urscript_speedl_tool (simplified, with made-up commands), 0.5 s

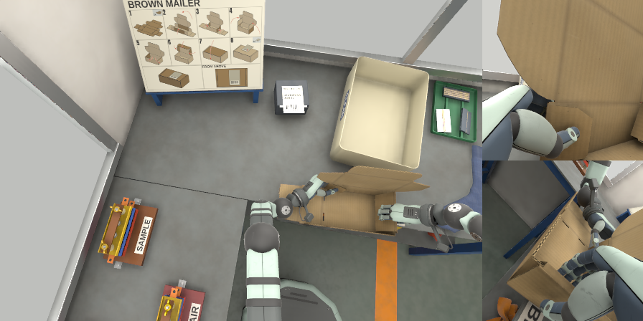R 481 956 129, 0 100 0, -96 0 27, 33, tips 12 18 104, 16 64 105, 3 63 105, -11 63 102. L 319 963 239, 94 34 -4, -19 42 -89, 3, tips 15 -33 102, 18 -51 105, 4 -47 103, -11 -43 101. Base. Camera 1827, 0 94 33, 100 0 0

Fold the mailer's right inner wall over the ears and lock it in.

right: speedl(in_tool([0.024, -0.011, -0.067, -0.11, -0.05, 0.67]), a=5)
right: rq_move(111)
right: set_thumb([0.001, -0.008, 0.001])
right: set_index([0.001, 0.006, 0.000])
right: set_middle([0.001, 0.006, 0.000])
right: set_ring([0.000, 0.011, 0.000])
left: speedl(in_tool([0.001, 0.000, 0.000, 0.00, 0.00, 0.00]), a=5)
left: rq_move(255)
left: set_thumb([0.000, 0.000, 0.000])
left: set_index([0.000, 0.000, 0.000])
left: set_middle([0.000, 0.001, -0.002])
left: set_ring([0.000, 0.000, 0.000])
set_base([0.000, 0.000, 0.000])
